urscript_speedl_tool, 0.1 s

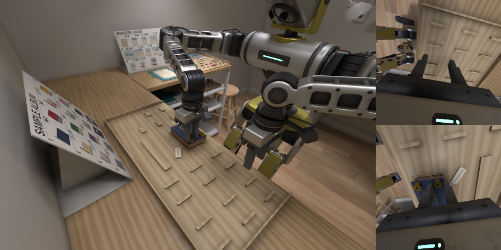R 20 406 483, 0 100 0, -74 0 -68, 27. L 192 357 327, 0 100 0, -79 0 -62, 50. Base. Camera 472, 1 59 80, 100 -2 0

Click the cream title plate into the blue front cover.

speedl(in_tool([-0.001, 0.013, -0.023, 0.00, 0.00, -1.26]), a=5) # right
rq_move(193) # right
speedl(in_tool([0.000, 0.000, 0.000, 0.00, 0.00, 0.00]), a=5) # left
rq_move(138) # left
set_base([0.000, 0.000, 0.00])
